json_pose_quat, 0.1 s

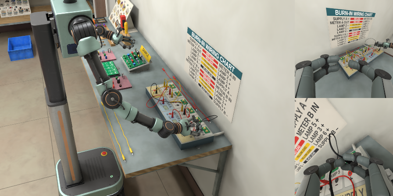R 595 -483 107, 94 17 -31, -8 -76 -64, 0, tips 0 -7 130, 12 6 131, -12 0 129. L 423 147 323, 77 -54 -33, -57 -82 0, 18, tips 0 18 130, 12 -17 130, -12 -17 130. Base. Camera -94 -1556 1197, 27 76 -59, 94 -34 0
{"right": {"position": [0.595, -0.483, 0.107], "rotation": [0.261, -0.775, 0.226, -0.529], "gripper": 0.000, "thumb": [0.000, -0.007, 0.130], "index": [0.012, 0.006, 0.131], "middle": [-0.012, 0.000, 0.129]}, "left": {"position": [0.423, 0.147, 0.323], "rotation": [0.175, 0.777, -0.246, 0.552], "gripper": 0.018, "thumb": [0.000, 0.018, 0.130], "index": [0.012, -0.017, 0.130], "middle": [-0.012, -0.017, 0.130]}, "base": [0.000, 0.000, 0.000]}

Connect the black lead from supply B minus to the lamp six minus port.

{"right": {"position": [0.596, -0.483, 0.100], "rotation": [0.262, -0.772, 0.225, -0.533], "thumb": [0.000, 0.001, 0.124], "index": [0.012, -0.002, 0.127], "middle": [-0.012, -0.003, 0.127]}, "left": {"gripper": 0.019, "thumb": [0.000, 0.019, 0.129], "index": [0.012, -0.017, 0.131], "middle": [-0.012, -0.017, 0.131]}}
